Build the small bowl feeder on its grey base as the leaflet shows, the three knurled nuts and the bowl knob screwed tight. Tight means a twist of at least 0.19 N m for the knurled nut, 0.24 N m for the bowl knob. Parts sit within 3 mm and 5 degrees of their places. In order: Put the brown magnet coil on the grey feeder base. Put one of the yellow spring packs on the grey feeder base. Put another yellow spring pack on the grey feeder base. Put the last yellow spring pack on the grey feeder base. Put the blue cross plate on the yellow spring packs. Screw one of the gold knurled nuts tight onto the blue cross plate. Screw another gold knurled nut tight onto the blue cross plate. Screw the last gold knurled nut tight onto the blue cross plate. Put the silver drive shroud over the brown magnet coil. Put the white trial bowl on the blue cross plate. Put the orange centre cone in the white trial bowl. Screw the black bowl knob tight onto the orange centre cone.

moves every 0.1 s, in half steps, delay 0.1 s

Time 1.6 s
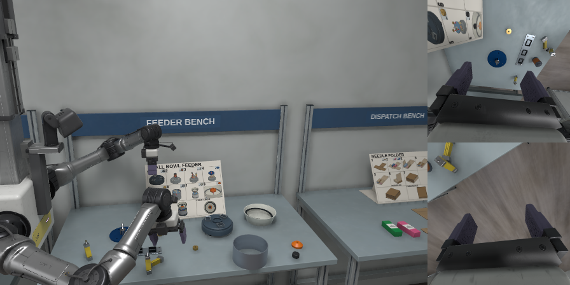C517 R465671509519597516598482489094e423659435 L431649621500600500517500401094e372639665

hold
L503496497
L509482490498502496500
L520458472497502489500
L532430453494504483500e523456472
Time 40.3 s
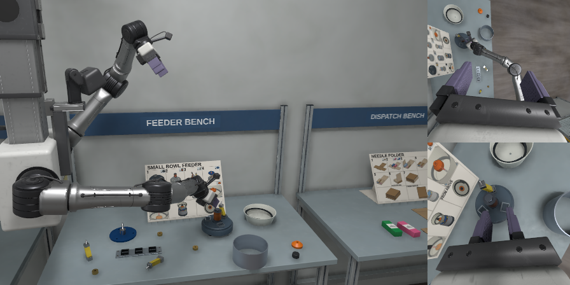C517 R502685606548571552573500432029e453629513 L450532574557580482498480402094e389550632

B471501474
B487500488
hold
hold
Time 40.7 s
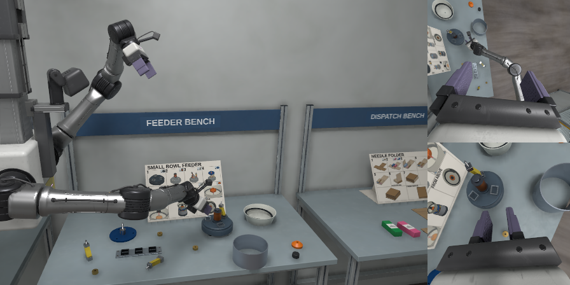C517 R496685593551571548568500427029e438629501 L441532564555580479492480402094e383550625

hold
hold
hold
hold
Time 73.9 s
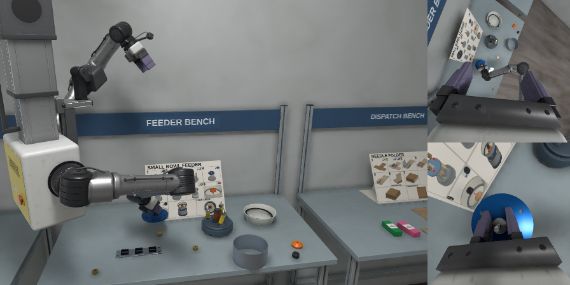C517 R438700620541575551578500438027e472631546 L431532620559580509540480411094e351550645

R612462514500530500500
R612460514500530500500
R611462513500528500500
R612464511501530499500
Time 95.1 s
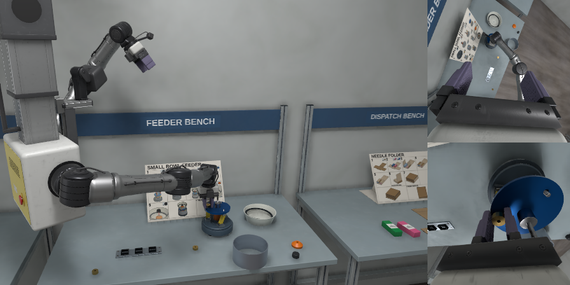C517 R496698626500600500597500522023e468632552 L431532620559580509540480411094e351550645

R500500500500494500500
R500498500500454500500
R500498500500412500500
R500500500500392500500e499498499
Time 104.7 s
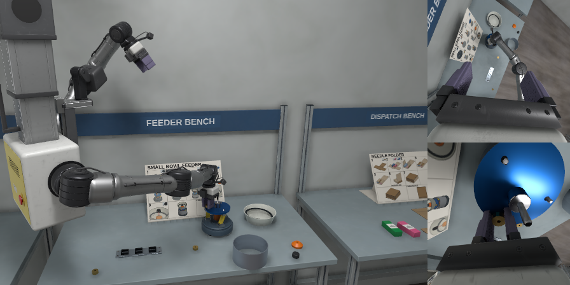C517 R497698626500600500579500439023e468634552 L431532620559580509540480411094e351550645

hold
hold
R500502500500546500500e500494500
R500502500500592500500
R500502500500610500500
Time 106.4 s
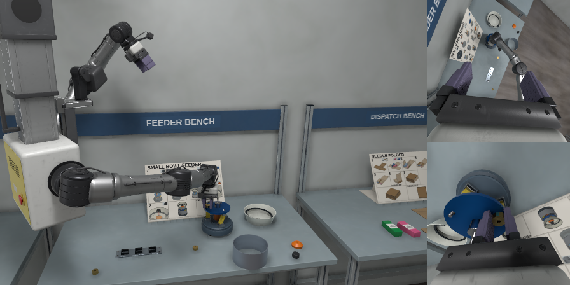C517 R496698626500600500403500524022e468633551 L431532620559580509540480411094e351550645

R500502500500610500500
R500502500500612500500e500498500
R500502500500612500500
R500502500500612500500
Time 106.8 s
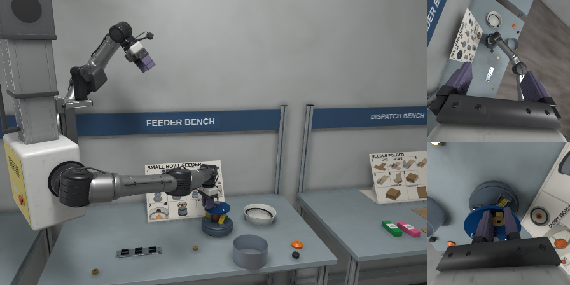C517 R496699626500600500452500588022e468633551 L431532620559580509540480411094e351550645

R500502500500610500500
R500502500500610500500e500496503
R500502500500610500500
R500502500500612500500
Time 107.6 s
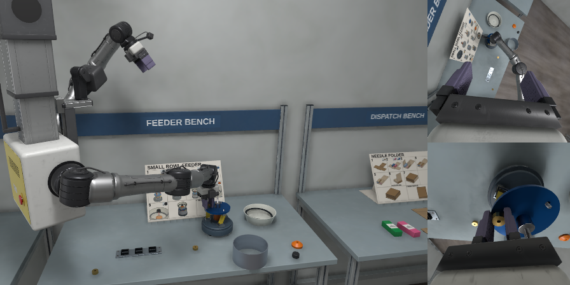C517 R496699626500600500592500540022e468633552 L431532620559580509540480411094e351550645

R500502500500532500500
R500500500500510500500
R500498500500494500500
R500498500500452500500
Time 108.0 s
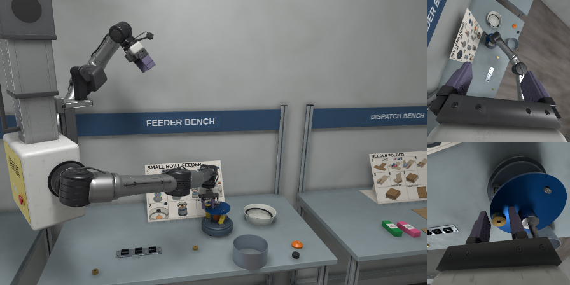C517 R496699626500600500598500518032e467633552 L431532620559580509540480411094e351550645

R500500500500410500500e500496497
R500500500500392500500
R500500500500390500500
R500500500501390501500
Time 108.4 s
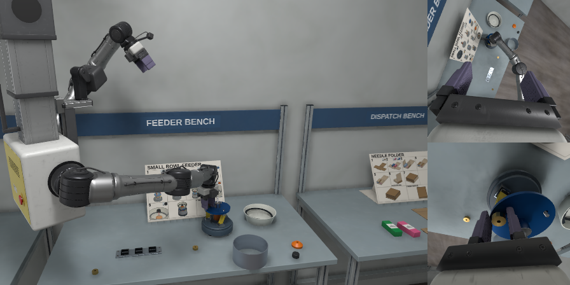C517 R496699626500600500567500574031e468633552 L431532620559580509540480411094e351550645

R499500499500388500500e503496500
R500500500500388500500
R500498500500388500500
R500500500500388500500
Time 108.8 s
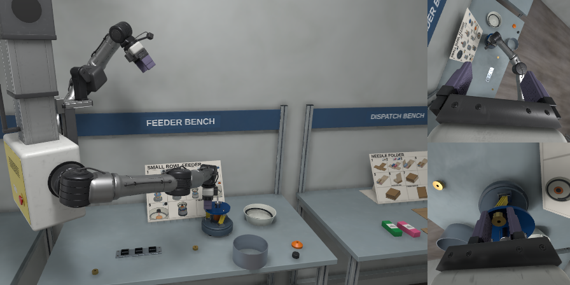C517 R496699626500600500490500600031e468633552 L431532620559580509540480411094e351550645

R501500499500390500500e500496500
R500500500500390500500
R500500500500388500500
R500500500500388500500
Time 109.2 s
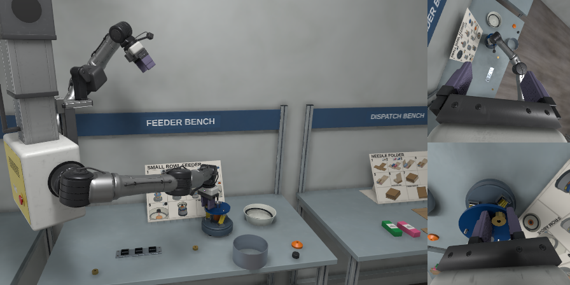C517 R496698626500600500420500559031e468633552 L431532620559580509540480411094e351550645

R500500500500388500500e500496500
R500500500500388500500
R500500500500388500500
R500500500500390500500
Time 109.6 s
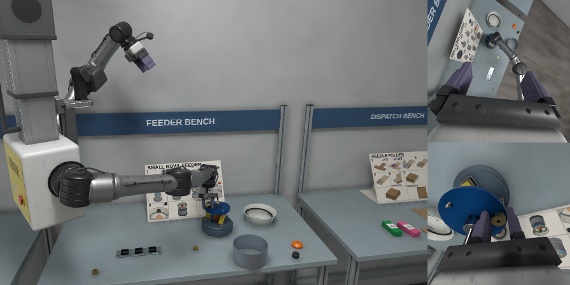C517 R496699626500600500402500479031e468633552 L431532620559580509540480411094e351550645

R500500500500390500500e500496503
R501500501500388500500
R501498501500388500500
R500500500501390501500
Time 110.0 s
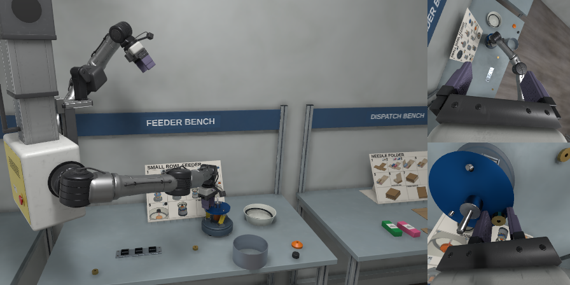C517 R497698626500600500450500414031e468633552 L431532620559580509540480411094e351550645

R500500500500388500500e500498500
R500500500500388500500
R499500501500388500500
R500500500500388500500
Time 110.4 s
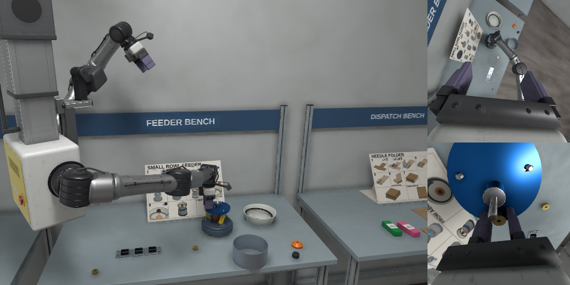C517 R497698626500600500530500405031e468633552 L431532620559580509540480411094e351550645

R500500500500396500469e499496499
R500502500501436501500
R500502500501478501500
hold
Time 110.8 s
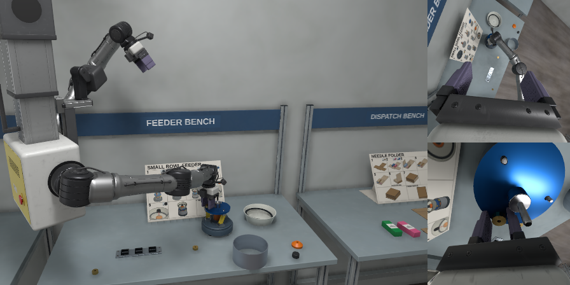C517 R496699626499600500579500439031e467633552 L431532620559580509540480411094e351550645

hold
hold
hold
hold
R500500500500544500500
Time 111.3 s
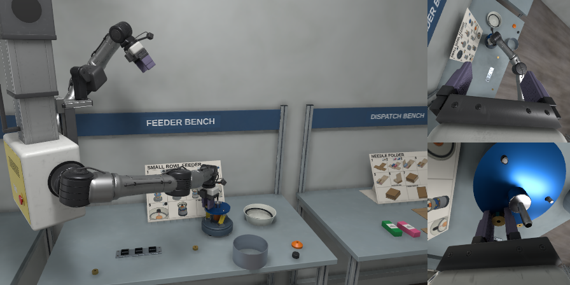C517 R496699626499600500579501439023e468633552 L431532620559580509540480411094e351550645

R500500500499590499500
R500500500499608499500e500496500
R500500500500608500500
R501500499500608500500
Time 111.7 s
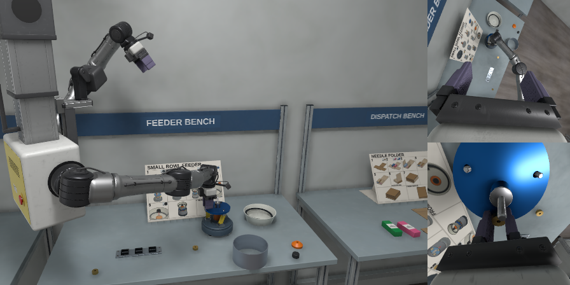C517 R496699626500600500528500404023e468633552 L431532620559580509540480411094e351550645

R500500500500610500500
R500500500500610500500e500496500
R500500500499608501500
R500500500499608501500
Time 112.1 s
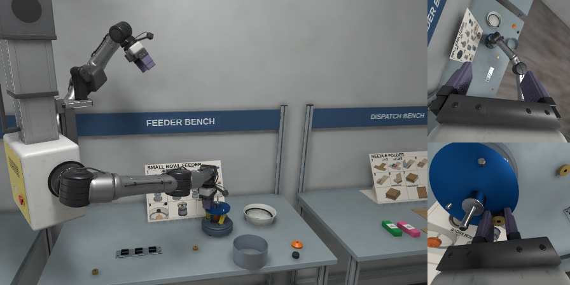C517 R496699626500600500449500414023e468633551 L431532620559580509540480411094e351550645

R500500500500608500500
R500500500500608500500e501496499
R500500500500610500500
R500500500499610501500
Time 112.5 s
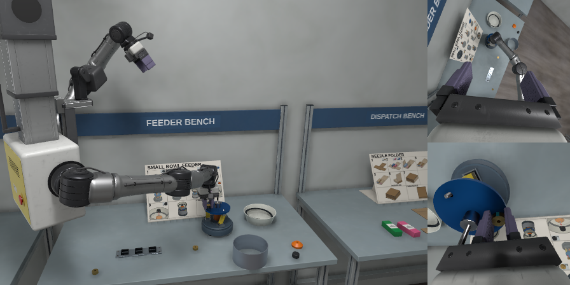C517 R496699626500600500402500478023e468633551 L431532620559580509541480411094e351550645

R500500500500608500500
R500500500500608500500e500496500
R500500500500608500500
R500500500500610500500
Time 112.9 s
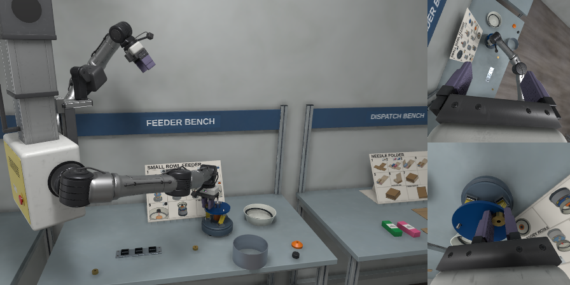C517 R496699626500600500417500556023e468633552 L431532620559580509540480411094e351550645

R500500500500610500500
R500500500501608501500e503496503
R500500500501608501500
R500500500500610500500
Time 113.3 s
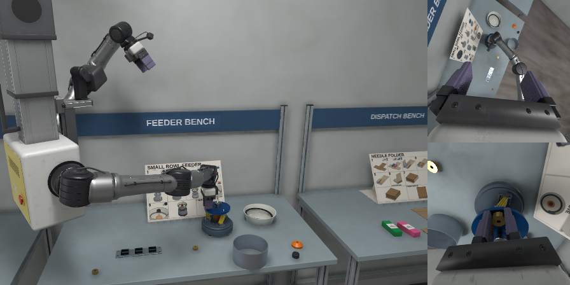C517 R496699626500600500484500599023e468633552 L431532620559580509540480411094e351550645

R500500500500610500500
R500500500500612500500e500500500
R501500501500612500500
R501500501500610500500
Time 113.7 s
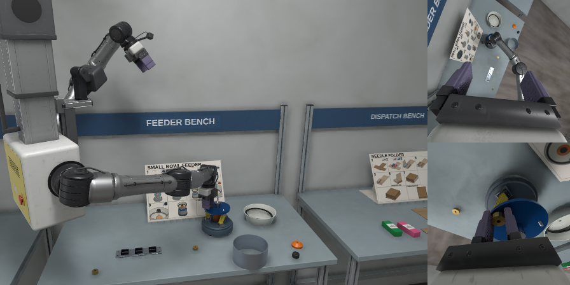C517 R496699626500600500561500579023e468633552 L431532620559580509540480411094e351550645

R501500501500602500500e499496501
R500500503500566500500
hold
hold
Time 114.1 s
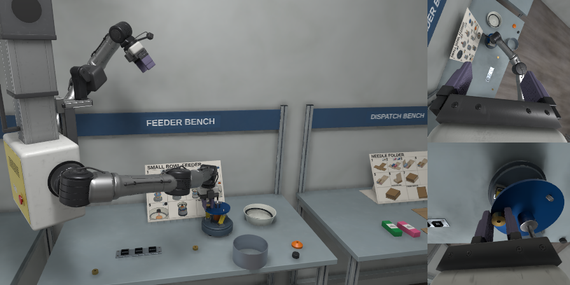C517 R496699626500600500595500532024e467633552 L431532620559580509540480411094e351550645

hold
R501500501500502500515
R501498501500502500507
hold
hold
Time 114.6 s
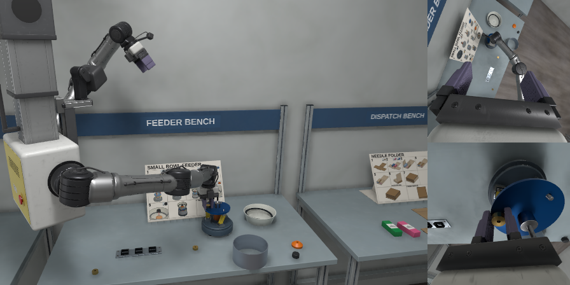C517 R496699626500600500595500531024e467633552 L431532620559580509540480411094e351550645

hold
R500500500
hold
hold
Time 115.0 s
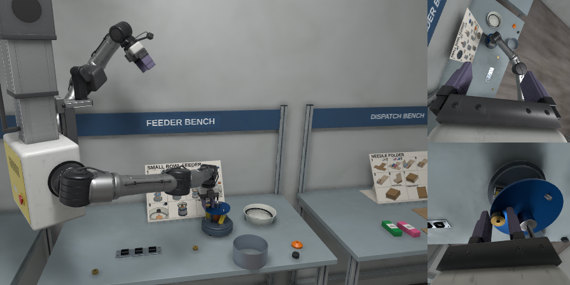C517 R496699626500600500595500531031e467633552 L431532620559580509540480411094e351550645

hold
R500492500
R500480500
R501458501
R500440500
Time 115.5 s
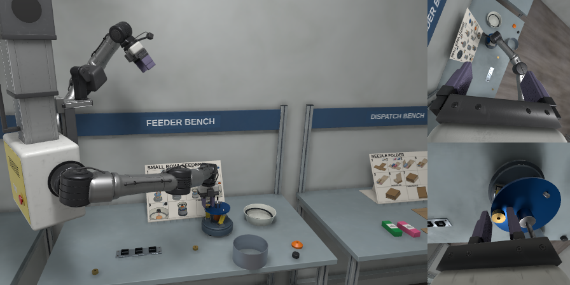C517 R496696626500600500595500531031e468632552 L431532620559580509540480411094e351550645

R500426500
R501422499
R500436500e508462491
R500458500e504470496
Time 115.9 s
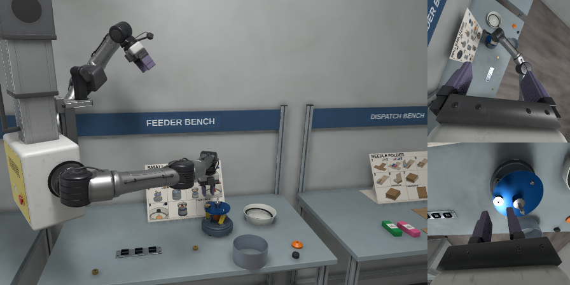C517 R496680626500600500595500531031e471624549 L431532620559580509540480411094e351550645

R500480500
hold
hold
B499501499
B494504495
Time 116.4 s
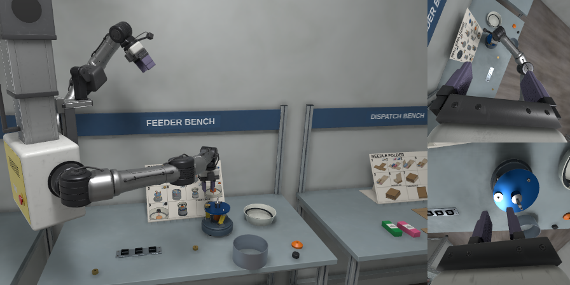C517 R497676626500600500595500531031e472620549 L431532620559580509540480411094e351550645

B484509488
B472515480
B462521473
B453525467
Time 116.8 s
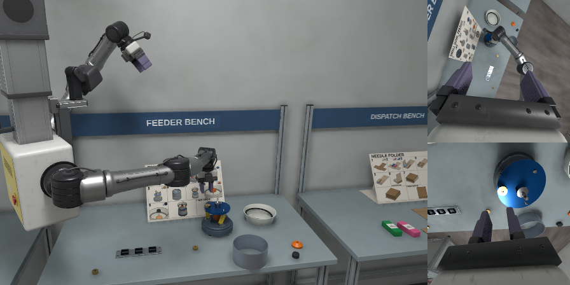C517 R493676619500600500596500528031e465620543 L427532616559580507537480409094e347550643

B447527463
B444527461
B443524461
R500500500 B445521464
